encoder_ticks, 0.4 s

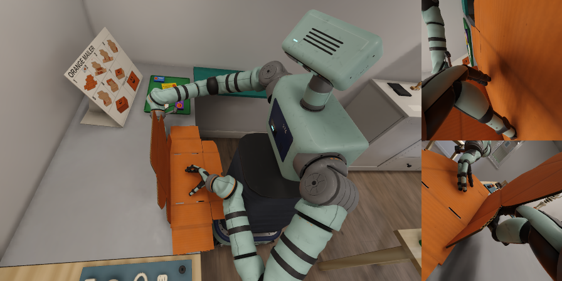R joints 53 40 -34 78 130 -82 -47, 536 -103 794, -2 34 -94, -6 94 34, 0, tips 27 66 80, 25 93 101, 5 34 54. L joints 40 51 -64 134 19 -62 14, 411 63 771, 70 4 -72, -10 99 -4, 81, tips 11 11 103, 16 -89 104, 3 -90 106. Torso joints 175. Base. Camera 454 410 1486, -16 -61 -78, -99 7 14
2646,2506,1664,2936,3522,1109,1518,0,27,66,80,25,93,101,5,34,54,2502,2626,1325,3574,2266,1340,2211,81,11,11,103,16,-89,104,3,-90,106,175,0,0,2048

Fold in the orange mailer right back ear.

2628,2504,1687,2894,3540,1106,1474,0,27,66,79,25,92,102,5,33,54,2501,2625,1320,3560,2265,1356,2206,73,27,7,104,28,-89,104,3,-90,105,174,0,0,2048
